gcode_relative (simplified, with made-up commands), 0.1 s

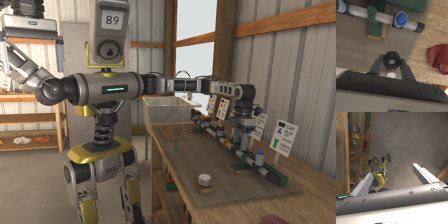R 255 -311 467, 0 0 -100, 0 -100 0, 110. L 507 315 175, 0 0 -100, 86 -50 0, 44. Base. Camera 909 -460 499, -71 67 -23, 68 73 2

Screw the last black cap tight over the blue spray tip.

T2 G91 G1 X10.4 Y17.5 Z9.6 A0.0 B0.0 C0.0 S36.5
